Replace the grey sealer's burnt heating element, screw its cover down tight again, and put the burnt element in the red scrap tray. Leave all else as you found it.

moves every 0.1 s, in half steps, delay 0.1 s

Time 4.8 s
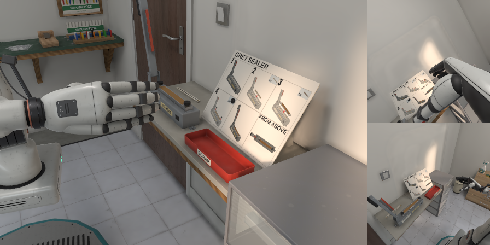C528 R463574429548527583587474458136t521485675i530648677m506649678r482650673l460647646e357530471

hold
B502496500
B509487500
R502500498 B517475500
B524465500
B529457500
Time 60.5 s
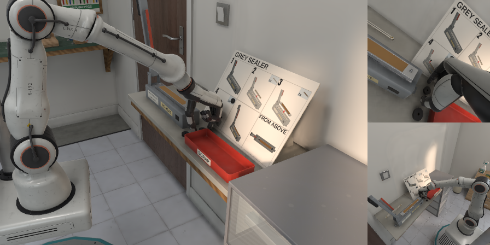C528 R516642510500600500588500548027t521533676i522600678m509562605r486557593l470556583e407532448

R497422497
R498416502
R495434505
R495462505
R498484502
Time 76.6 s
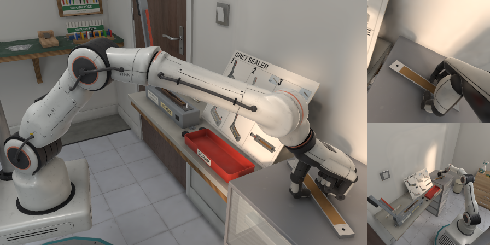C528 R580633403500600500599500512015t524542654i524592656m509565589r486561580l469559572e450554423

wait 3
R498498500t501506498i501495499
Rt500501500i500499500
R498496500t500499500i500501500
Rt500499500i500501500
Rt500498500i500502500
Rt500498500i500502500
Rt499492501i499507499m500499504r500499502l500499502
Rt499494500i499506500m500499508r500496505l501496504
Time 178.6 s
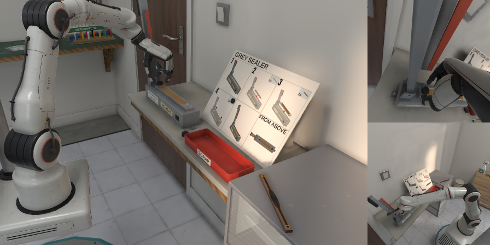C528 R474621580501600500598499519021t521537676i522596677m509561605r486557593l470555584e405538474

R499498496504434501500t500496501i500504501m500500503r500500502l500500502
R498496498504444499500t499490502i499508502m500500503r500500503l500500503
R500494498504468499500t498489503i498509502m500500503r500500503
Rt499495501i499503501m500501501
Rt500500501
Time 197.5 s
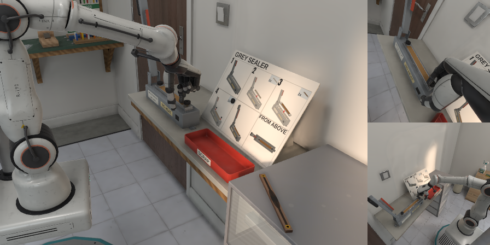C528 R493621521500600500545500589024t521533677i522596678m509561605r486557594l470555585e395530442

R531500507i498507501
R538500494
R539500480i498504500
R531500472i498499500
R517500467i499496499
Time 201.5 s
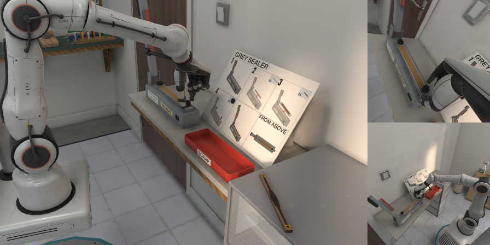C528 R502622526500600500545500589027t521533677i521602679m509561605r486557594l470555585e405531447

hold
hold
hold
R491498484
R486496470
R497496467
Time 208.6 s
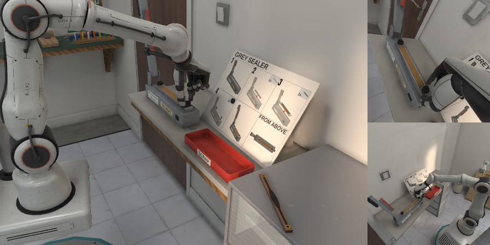C528 R502621526500600500546500589025t521533676i521597678m509561605r486557594l470555585e404531447

Rt500502500i500497500
R498502498t500508500i500491500
R498506498t500512500i501489500
R500506498t500511500i501488500
R500502498500502500500t500509500i500495500
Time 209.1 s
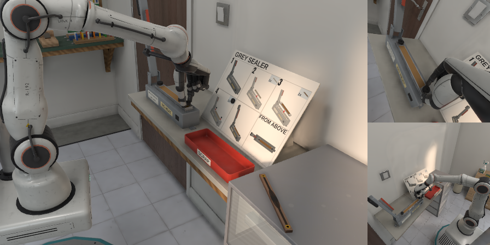C528 R502622526500600500546500589012t522543677i522590678m509561605r486557594l470555585e404531447

R498498498500514500500t500503498i500495498r500500499
R498500498500528500500t501514495i502484494m500500496r500500496l501501497
R498500500500534500500t503525491i505473490l501501496
R498498498500534500500t504528490i505472489m500500495r500500496l501501496
R498498498500534500500t505529490i504471489m500500495r500500496l501501496
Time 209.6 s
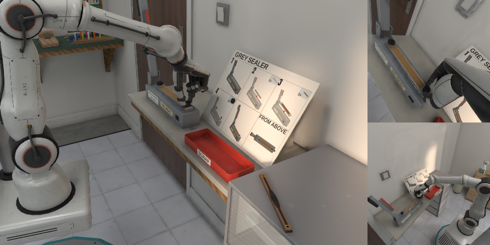C528 R502623527499600500563500578008t519545676i523587678m509562602r486557590l470556581e401531446

R498498498500534500500t507529490r500500496
R498498498500534500500m500500496r500501496l500501497
R498498498498534500500m500500496r500501496l500501497
R497498497498534500500
R496498499498534500500t508529490m500500496r500501496l500501497
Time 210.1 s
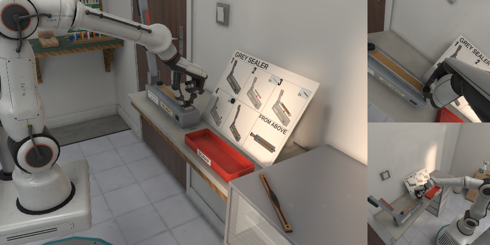C528 R502623527499600501584500554008t518545676i522587678m509562595r486558584l470558576e398530445

R497498497498534500500
R497500497500534500500t510529490m500501496r499501497l500501497
R497500497500526500500
R497498495498518500500m500502498r499502499
R497500495498512502500
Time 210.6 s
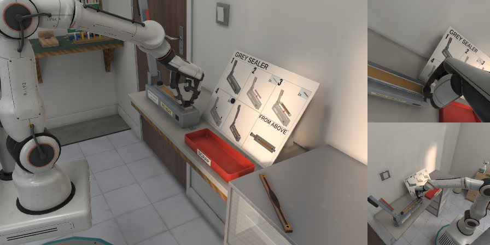C528 R502622527500600502596499529009t517545676i522587678m510563590r486559580l469559572e398530445

R498498498500498500500
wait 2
Rt511529490r500501499
hold
Rt509522494i504478493
Rt502507498i501493498
Rt499500500i500501500r500499500
Rt499499500i499501500
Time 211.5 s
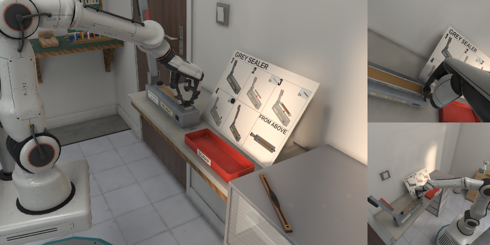C528 R502622527501600501596499529010t518545676i523588678m510564589r486561579l469559572e398530445

Rt500498500i499501500
Rt501498500i500501500
Rt502494500i500505500m500499502r500500502l500499502
Rt503493500i500508499m499501505r500499505l500499504
Rm499499507l502496506
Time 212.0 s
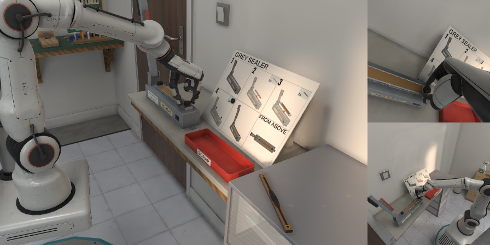C528 R502622527500600501596499528018t518539676i522593678m510564590r486560581l469559573e398531445

Rt502498501i499503500m500498511r500498509l501498507
Rr500499506l500500505
Rm500501505r500501505l500500504
Rt501500500m499500503r500500503
Ri500499500m499500503l501500502
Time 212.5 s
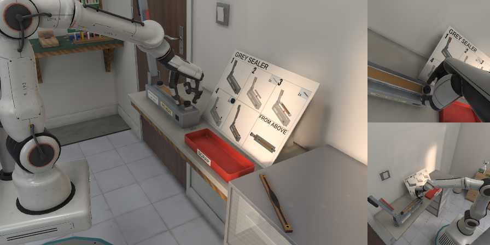C528 R502622527500600501596499528023t521536677i521599678m509563602r486559591l469556582e398531445

Rr500499502l501500502
Rm500500502r500499502
R500492498
R500488498
R498490498
hold
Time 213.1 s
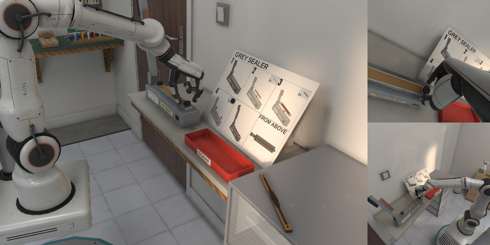C528 R502621527500600501596499528023t521536677i521598678m509561605r486557594l470556584e398530445

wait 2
Rt500498500i500502500
Rt500488502i499514502
Rt500470502i499532502
Rt500460500i500537500
Rt501466498i501532496
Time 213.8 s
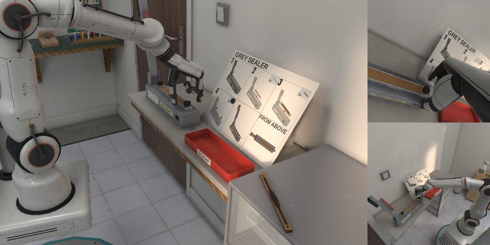C528 R502621527500600501596499528058t521514679i520624681m509562606r486557594l470556584e397530445

Rt500478496i501518496
hold
hold
hold
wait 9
R505498485t500505501i500498500
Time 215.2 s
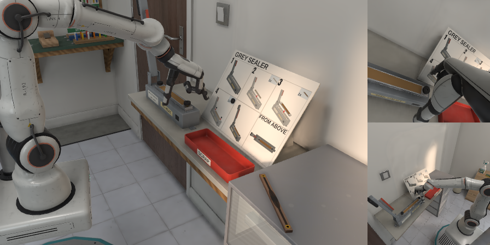C528 R502621527500600501596499528099t521485675i521647677m509562606r486557594l470556584e397530445

R511498470t500512501i500493501
R519498451502502500500t500516501i500489501
R526498436502504500500t500513500i500493499
R531498421502504500500t500513500i500495498
R533496411500504500500t500514500i500493499
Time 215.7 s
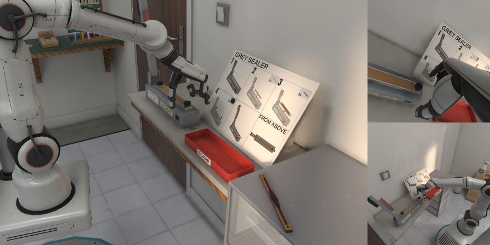C528 R506621517500600502596499527075t521501676i522633679m509562606r486557594l470556584e395530443

R536498408500504500500t500514500i500489500
R537498406500506498500t500511499i500487500
R537498404498506498500t500509495i500488500
R537498404498506500500t500509488i500488492
R537498406t501509484i500488485
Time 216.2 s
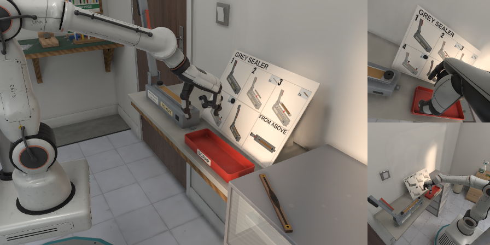C528 R515621492500600503597499523047t521521675i522617678m509562606r486557594l470556584e392530440

R537498404498504500500t500503491i502488480
R537498402498506500500t501505490i502490487
R537500404500506500500t502509494i502490495
R537500406500506500500t502512495i501494499
R537500406i501495500
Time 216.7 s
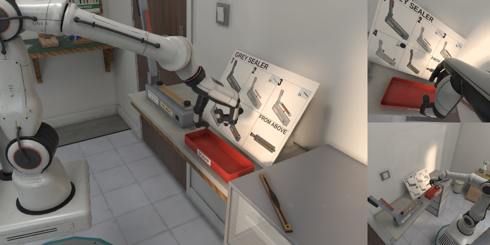C528 R525620466499600504598500519025t523533656i524597657m509562606r486557594l470556584e396530441

R537498406498504498500i500496500
R537498406498506498500t500502500
R537498404498506500500
R535500405498504500500t500497500i500499499
R535500405498504500500t500501499i501495498m500500499r500500499l500500499
